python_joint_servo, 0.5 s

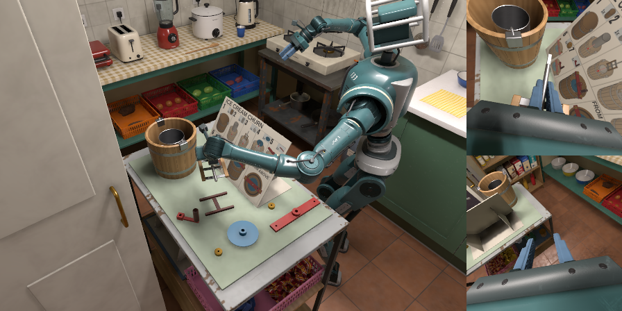R joints 111 69 -91 124 -93 57 26, 478 -188 1178, 61 42 -67, 57 -82 1, 38. L joints 52 67 -37 64 -71 78 -64, 541 472 1031, 43 -55 -72, -79 -62 0, 9. Torso joints 435. Base. Camera 49 1302 1835, 33 -69 -64, -91 -42 0
right.servo_j([1.929, 1.196, -1.586, 2.161, -1.629, 0.994, 0.460])
right.gripper.move(0.038)
left.servo_j([0.900, 1.170, -0.639, 1.121, -1.236, 1.368, -1.117])
left.gripper.move(0.009)
torso.move(0.435)
base.move(0.000, 0.000, 0.000)

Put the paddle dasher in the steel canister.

right.servo_j([1.924, 1.078, -1.545, 2.007, -1.278, 0.993, -0.002])
left.servo_j([1.066, 1.113, -0.655, 1.310, -1.290, 1.473, -0.901])
left.gripper.move(0.000)
